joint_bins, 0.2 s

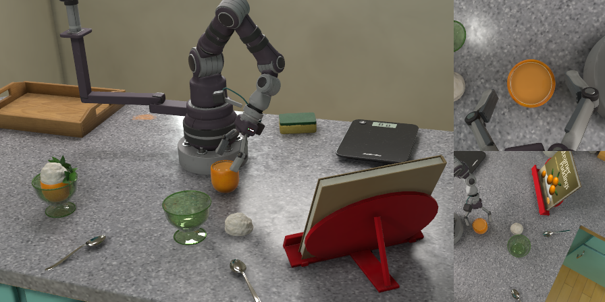R joints -46 38 40 135 56 29 -70, 136 92 75, 37 -42 -83, -75 -66 0, 80. Camera 1386 620 759, -83 -35 -44, -36 93 -6

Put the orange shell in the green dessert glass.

129 134 125 129 127 120 130 156
